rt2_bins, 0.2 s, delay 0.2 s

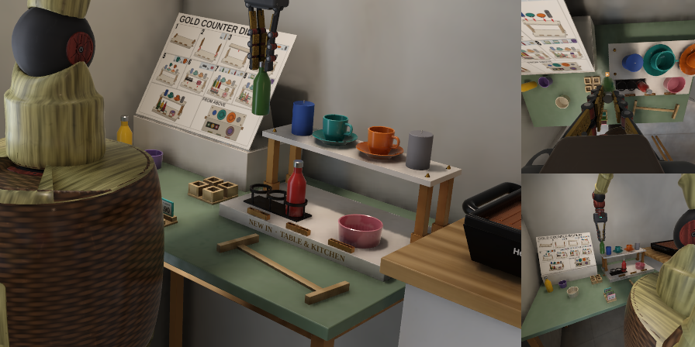R 623 -83 301, 1 0 -100, -27 -96 0, 19. Base. Camera -961 -854 635, 85 41 -32, 45 -89 5

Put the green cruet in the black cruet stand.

0 112 116 98 128 128 128 227 128 128 128
